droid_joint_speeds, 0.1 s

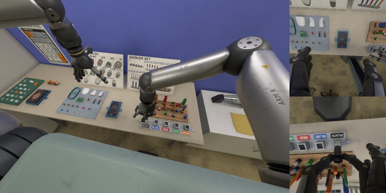R joints 100 -2 -114 105 -64 4 103, 395 61 120, 1 0 -100, -5 100 0, 17, tips 0 -18 144, 23 77 145, 0 17 146, -23 77 145. L joints 147 59 -138 116 -83 24 -134, 447 378 329, 0 0 -100, 0 -100 0, 126, tips 0 76 145, 23 -74 147, 0 -74 147, -23 -74 147. Torso joints 807. Base. Camera 126 18 704, 57 12 -81, 21 -98 0

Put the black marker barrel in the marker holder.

[-0.05, -0.01, -0.04, -0.05, 0.03, -0.04, -0.03, 0.98, 0.000, 0.000, 0.000, 0.000, 0.000, 0.000, 0.000, 0.000, 0.000, 0.000, 0.000, 0.000, 0.00, 0.00, 0.00, 0.00, 0.00, 0.00, 0.00, 0.00, 0.000, 0.000, 0.000, 0.000, 0.000, 0.000, 0.000, 0.000, 0.000, 0.000, 0.000, 0.000, 0.000, 0.000, 0.000, 0.00]
